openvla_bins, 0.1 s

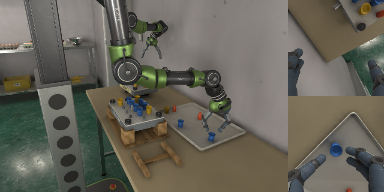R 316 144 862, -8 91 40, -98 -14 14, 40, tips 0 -29 145, 12 28 147, -12 28 146. L 60 -316 1523, -1 92 39, -98 -8 16, 126, tips 0 75 145, 12 -74 147, -12 -74 147. Base. Camera 535, 1 -92 -38

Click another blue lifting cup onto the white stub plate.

128 132 130 128 128 128 81 128 128 128 128 128 128 128 128 128 128 128 128 128 128 128 255 128 128 128 128 128 128 128 128 128 128 128 128
